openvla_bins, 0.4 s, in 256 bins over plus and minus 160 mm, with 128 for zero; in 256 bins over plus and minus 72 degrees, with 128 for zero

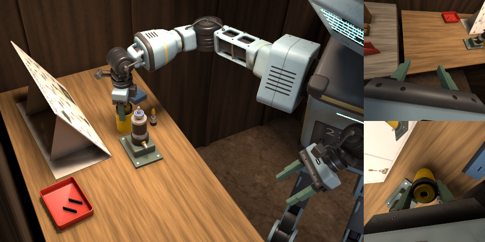R -198 -35 1490, -3 73 68, 11 -68 73, 59. L 264 169 1085, -73 58 37, -16 -67 72, 68. Base. Camera 1078, 4 -73 -68

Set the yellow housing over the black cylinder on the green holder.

133 88 85 128 123 123 114 128 128 128 128 128 128 158 128 128 128
